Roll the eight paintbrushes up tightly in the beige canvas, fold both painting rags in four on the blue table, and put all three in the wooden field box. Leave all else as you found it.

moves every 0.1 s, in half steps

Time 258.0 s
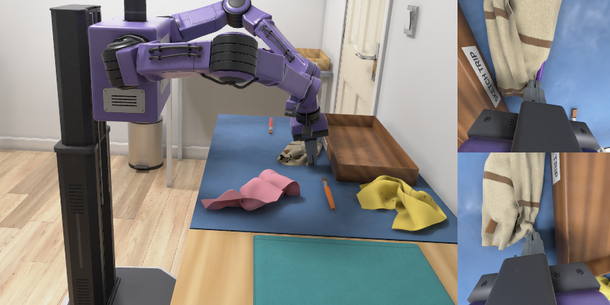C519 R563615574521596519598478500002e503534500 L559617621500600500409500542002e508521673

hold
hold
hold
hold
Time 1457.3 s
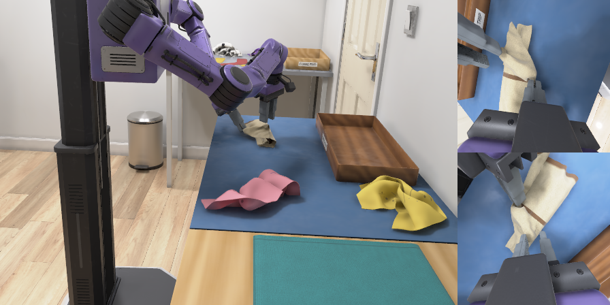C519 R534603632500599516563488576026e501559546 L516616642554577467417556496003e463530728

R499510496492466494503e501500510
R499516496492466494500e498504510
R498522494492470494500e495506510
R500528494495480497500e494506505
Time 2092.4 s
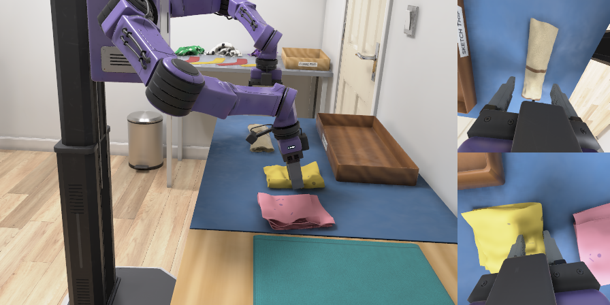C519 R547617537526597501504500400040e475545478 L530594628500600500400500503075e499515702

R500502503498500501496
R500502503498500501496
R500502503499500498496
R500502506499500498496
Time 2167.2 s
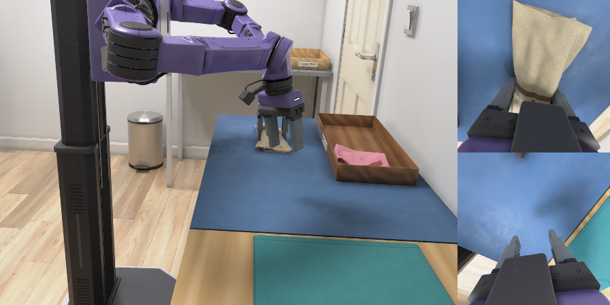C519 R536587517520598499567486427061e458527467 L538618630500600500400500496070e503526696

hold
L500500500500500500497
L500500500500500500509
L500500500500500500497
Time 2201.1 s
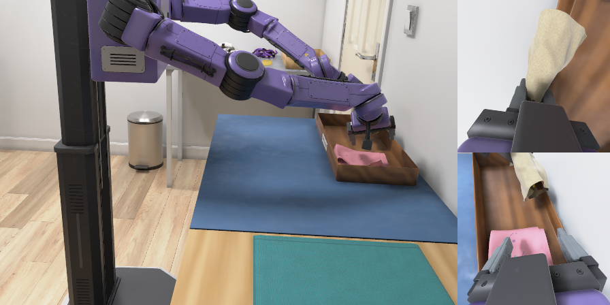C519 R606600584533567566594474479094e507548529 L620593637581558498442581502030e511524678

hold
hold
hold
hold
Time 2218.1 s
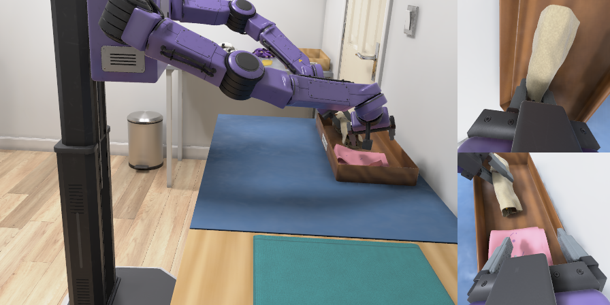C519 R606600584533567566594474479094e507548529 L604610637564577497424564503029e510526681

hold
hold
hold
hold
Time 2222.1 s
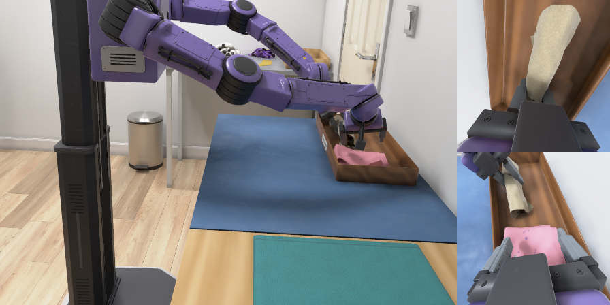C519 R599602586524569569597482484094e506550525 L601612636554584497416554504029e510526679

R483502502501496504500 L492502497501500507500
R483502502501496504500 L493502498501500507500
R486502502501496504500 L495502497501500507500
R489500502501498504500 L496502498500500506500
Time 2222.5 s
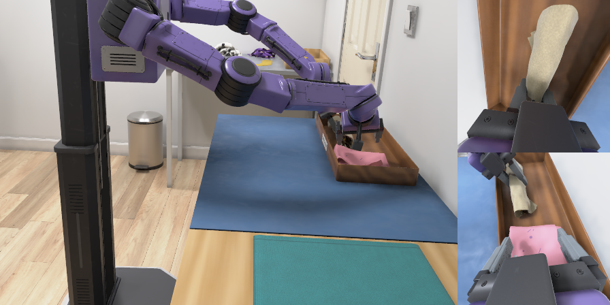C519 R596602586520569570598484487094e505550523 L599613636550587498414550504029e510526678

R491500502 L497500500
hold
hold
hold
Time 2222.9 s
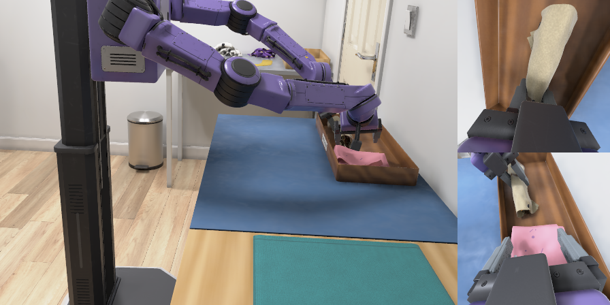C519 R595602586519569570598486487094e505550523 L599613636549587498413549504029e510526678

hold
hold
hold
L500500500500500503500
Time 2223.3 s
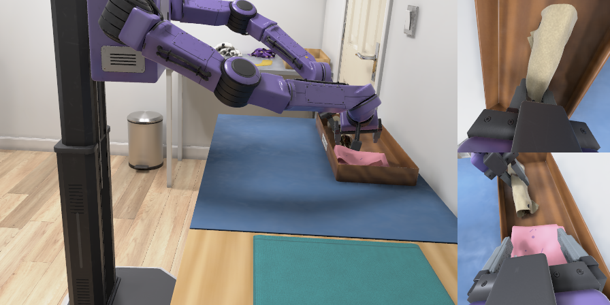C519 R595602586519569570598486487094e505550523 L599613636549587498413549504029e510526678

L500500500501500504500
L500500500501500507500
L500498500501500510500
L500498500501500513500
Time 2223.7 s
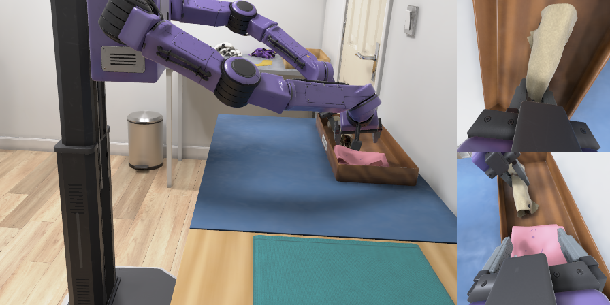C519 R595602586519569570598486487094e505550523 L599613636546589498411546504029e511527677

L500498500501500513500
R500500500 L500500500501500513500
L500500500501500513500
L502498499501500513500
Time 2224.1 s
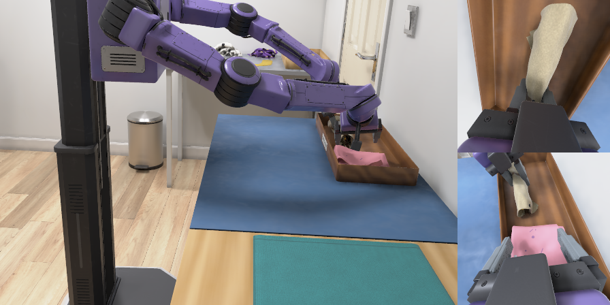C519 R595602586519569570598486487094e505550523 L599613636538592498408539504029e511528674

L502498499501500513500
L503498500502500514500
L500498500502500514500
L500500500501500513500
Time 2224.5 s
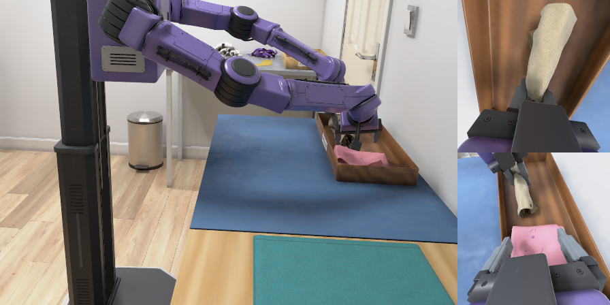C519 R595602586519569570598486487094e505550523 L600613636531595499405531504029e511531669

L500500500502500511500
L500500500501500510500
L502498499501500507510
hold
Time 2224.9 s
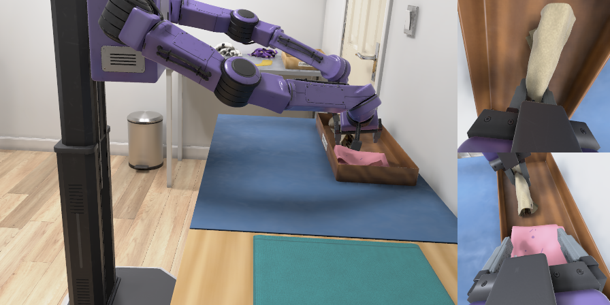C519 R595602586519569570598486487094e505550523 L600613636525597499403525504035e512533664

hold
L501498502500500500497
L503498500
L506498500
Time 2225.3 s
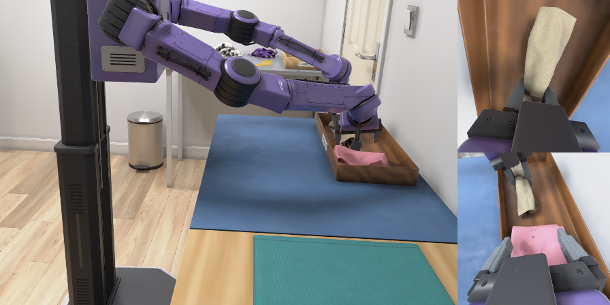C519 R595602586519569570598486487094e505550523 L600613636524597499403524504037e512533663

L504500499500500500504
L504500499
hold
L504498502
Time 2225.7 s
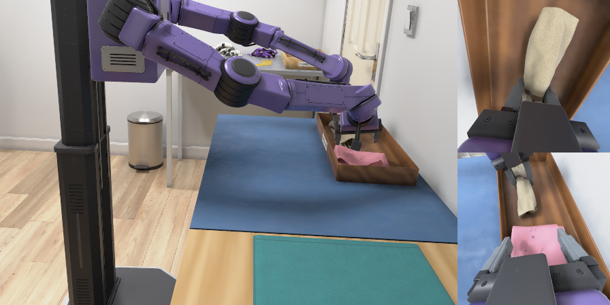C519 R595602586519569570598486487094e505550523 L601613636524597499403524504041e511534661

L504498502500500500505
L506498500
L504498499500500500503
L504498499
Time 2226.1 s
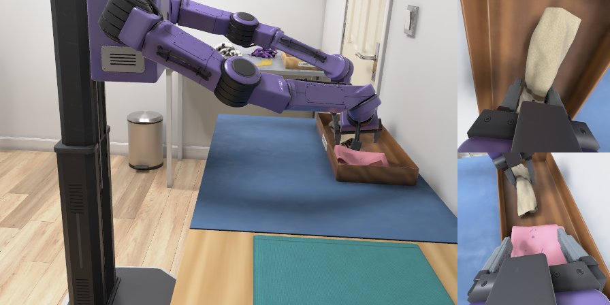C519 R595602586519569570598486487094e505550523 L601613636524597499403524504049e511534659

L504498499500500500503
hold
L504500499500500500503
hold
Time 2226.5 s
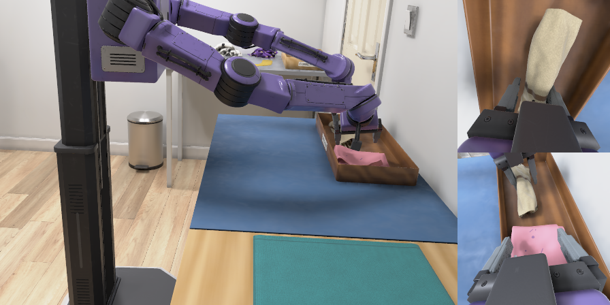C519 R595602586519569570598486487094e505550523 L602613636524597499403524504055e511535657

L503498500
L503498500
hold
hold
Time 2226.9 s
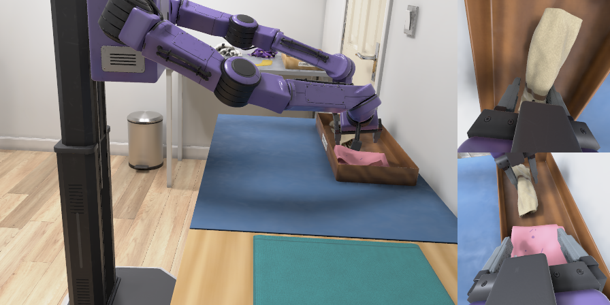C519 R595602586519569570598486487094e505550523 L603613636524597499403524504055e511536655

hold
hold
hold
hold
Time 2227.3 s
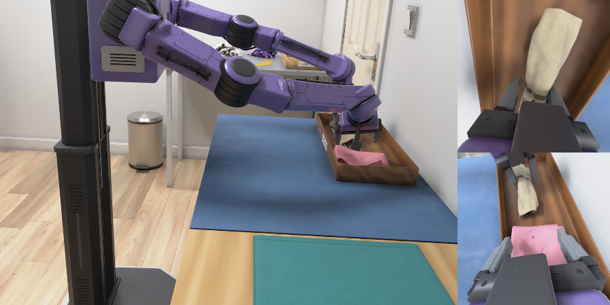C519 R595602586519569570598486487094e505550523 L603613636524597499403524504055e511536654

hold
hold
hold
hold
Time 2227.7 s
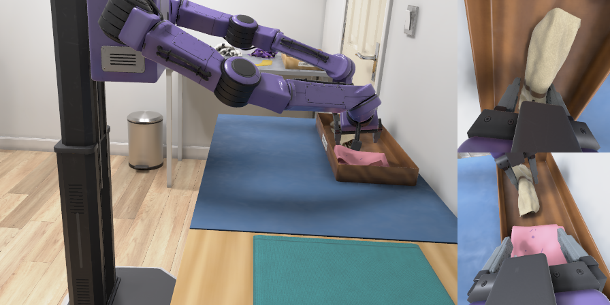C519 R595602586519569570598486487094e505550523 L603613636524597499403524504055e511536654

hold
hold
hold
hold
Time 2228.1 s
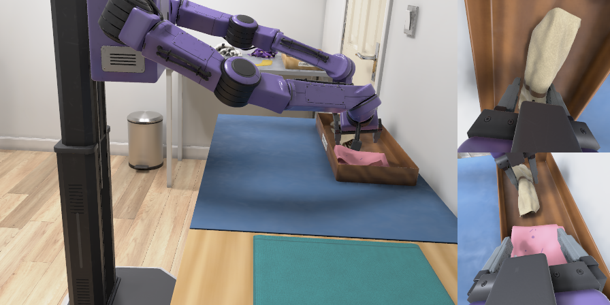C519 R595602586519569570598486487094e505550523 L603613636524597499403524504055e511536654

hold
hold
L500498500500500500503
L499498498500500500506
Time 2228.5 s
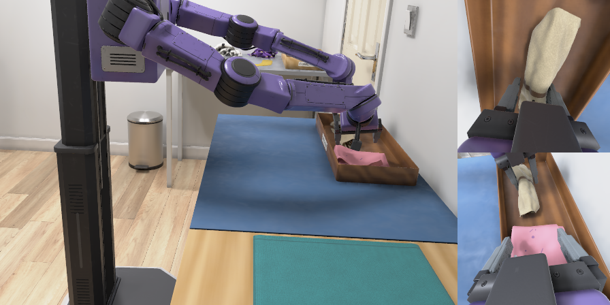C519 R595602586519569570598486487094e505550523 L603613636524597499403524504058e511536654

L499496498
L498496501500500500503
L498496501
L498496501500500500503
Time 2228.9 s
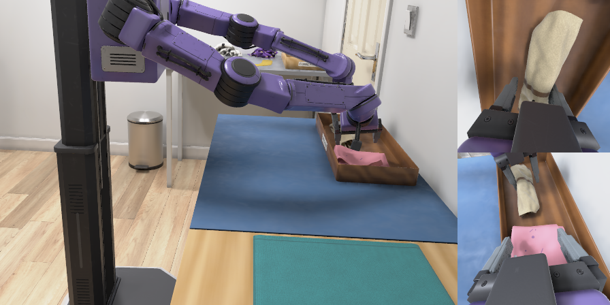C519 R595602586519569570598486487094e505550523 L603612636524597499403524504064e511535656

L499496498
L499496498500500500503
L500496500
L498496501
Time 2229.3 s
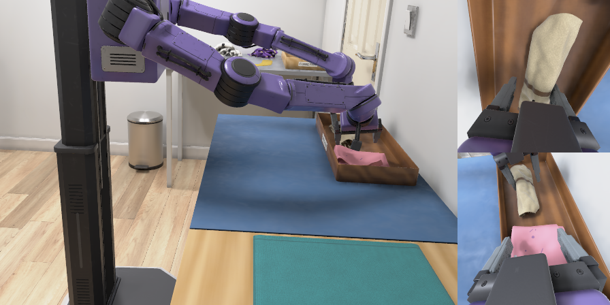C519 R595602586519569570598486487094e505550523 L602611636524597499403524504070e511535657

L497492500
L496490501
L496484501
L496482501500500500503
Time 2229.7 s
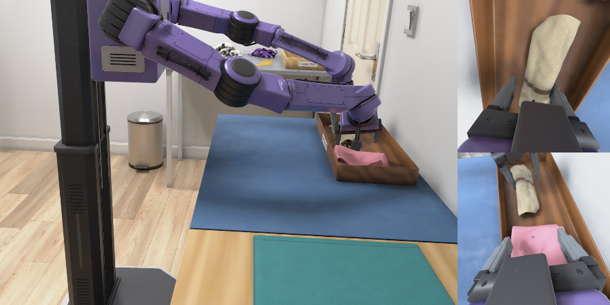C519 R595602586519569570598486487094e505550523 L602610636524597499403524504070e512533660

L496478501
L494480500
L497480500
L496484498
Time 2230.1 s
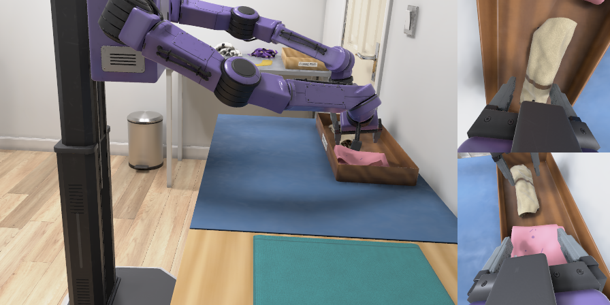C519 R595602586519569570598486487094e505550523 L601607636524597499403524504073e512530664

L494482500
L492478499
L486470499e499478535
L482462497e499472538
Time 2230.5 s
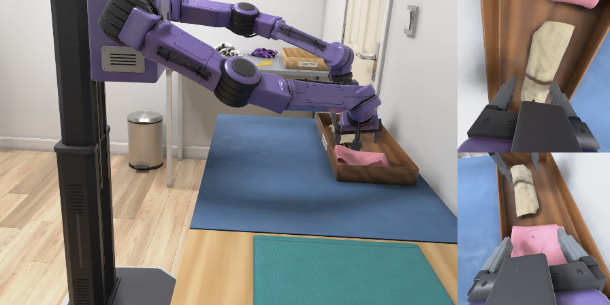C519 R595602586519569570598486487094e505550523 L600603636524597499403524504073e512527667

L479454497e497468542
L478452496500500500503
L478450496
L478452496
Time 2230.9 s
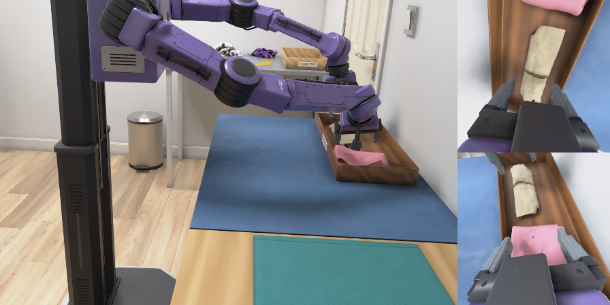C519 R595602586519569570598486487094e505551523 L597595635525597499403525504076e512521674

L476452497
L479454497
L482460497
L486470499
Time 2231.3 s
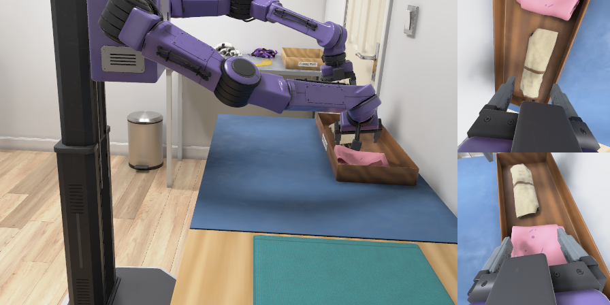C519 R595602586519569570598486487094e505551523 L593587634525597499403525504076e510515679

hold
L496492498
hold
hold
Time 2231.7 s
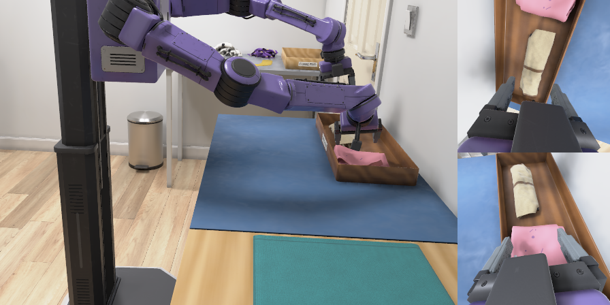C519 R595602586519569570598486487094e505551523 L592585634524597499403524504076e510513680

hold
R497496497 L498498504
R495490494498500501500 L495498507
R491482489497498503500 L492494515
R486474483494498502500 L484492522500500503500
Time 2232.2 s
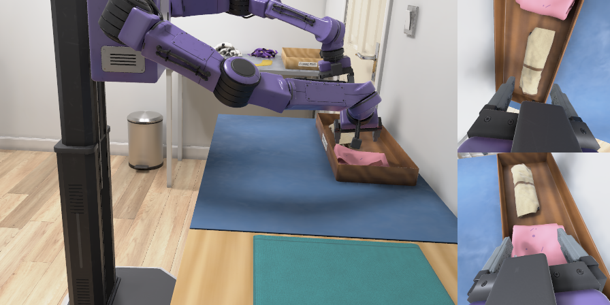C519 R594600585518570569598486488094e505550521 L591585636524597499403524504076e510513681

R479462479493498504500 L479488531e486496539
R471456472491498505500 L475486538
R462454469490498506500 L473484542500500503500
R455458467488496505500 L470484545501500504500
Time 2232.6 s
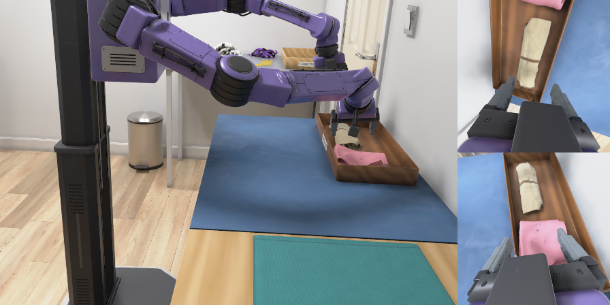C519 R590594581517573566599488489094e503548513 L588583641523597499403523504076e507511688

R450462467487496506500 L468484546
R443470468485496507500 L467486545501500504503
R437478470485496507500e477484446 L467486545
R432482474484496506500e474486449 L467490545500500506500
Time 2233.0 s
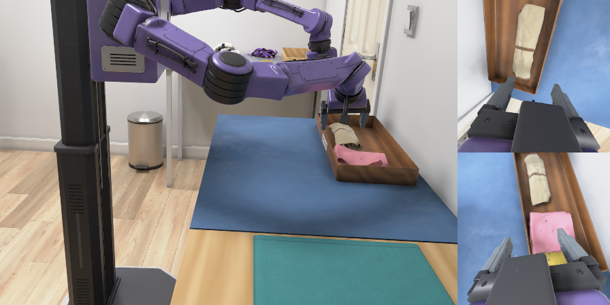C519 R580588575513580559599490492094e500544502 L581580649521598499402521504079e503509695

R429486477484496506500e474486451 L466490546
R429486480484496506500e473484454 L466492546
R429490480484496506500 L464492544501500504500
R430490481485496507500 L464492544
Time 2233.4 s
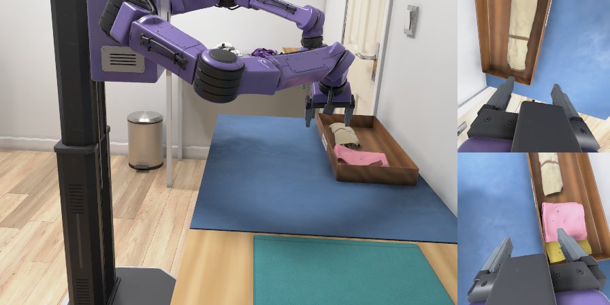C519 R568586571510585551600492494094e495542494 L576578657519598499402519504079e498507703

R429492480485496507500 L463492543501500504500
R429494480485496507500 L463494543
R428494481486496505500e474486467 L463494543500500503500e465504539
R429494482486496505500e474488470 L463496543500500503500
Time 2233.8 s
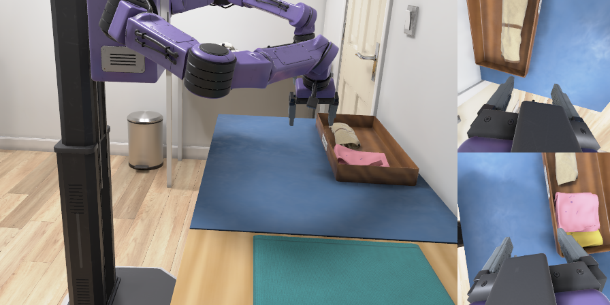C519 R556585568506590544600495496094e491538487 L569577664517598499402517504079e492506709

R429494482486496505500e476486473 L460496543500500506500
R429496482487496506500e475486474 L462496541
R429496482487496506500 L462496541
R432498485487496506500 L463496537500500503500
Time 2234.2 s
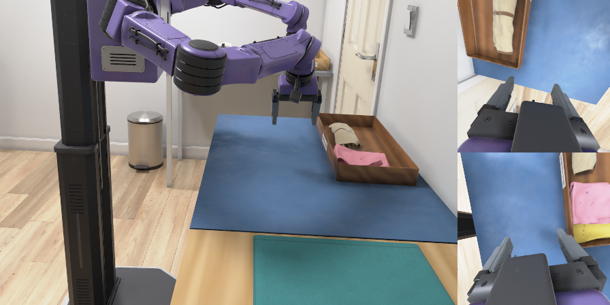C519 R544584564503593537600497499094e486536482 L563577671516599499401516504079e485507716

R440498486487496506500 L465498533
R450500491488496505500 L471498528500500503500
R465498493 L482500521
R476500494 L488500513
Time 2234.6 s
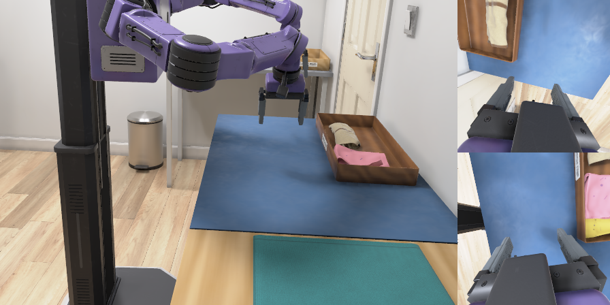C519 R536584563501595531600499501094e484534480 L558576676515599499401515504079e480508720

L494500508501500502500
R495500497498500501500 L497500503
R497500500
hold
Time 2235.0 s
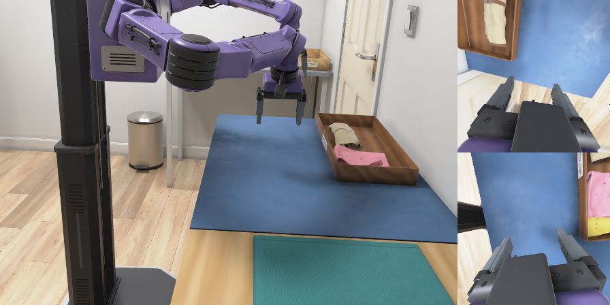C519 R535584562500595531600500501094e483533479 L558576676514599499401514504079e479508720

hold
hold
hold
hold
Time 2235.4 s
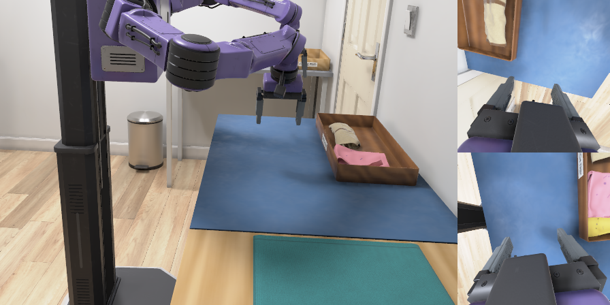C519 R535584562500595531600500501094e483533479 L558577676514599499401514504079e479508720

hold
hold
hold
hold
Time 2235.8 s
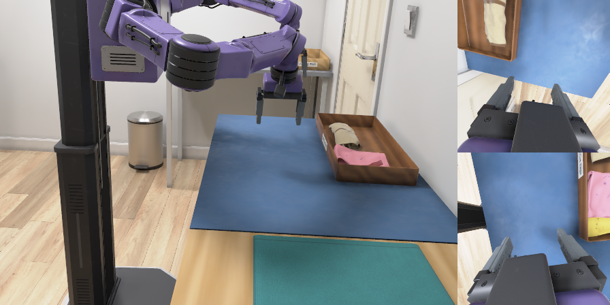C519 R535584562500595531600500501094e483533479 L558577676514599499401514504079e479508720

done
